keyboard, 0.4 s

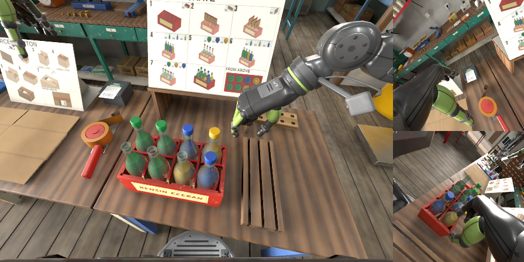R 124 317 245, -1 100 0, -100 0 -3, 26, tips 14 18 124, 15 75 125, 6 44 74, -10 41 66, -21 39 60. L -386 183 424, 0 100 0, 0 0 -100, 96, tips 15 12 123, 21 -106 124, 4 -106 125, -13 -107 122, -28 -104 102. Base. Head 0 52. Camera 600, 0 78 62, 100 0 0

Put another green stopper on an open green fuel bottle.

R> d79 f41 w41 e13 x1 thumb 1 1 0 L> d1
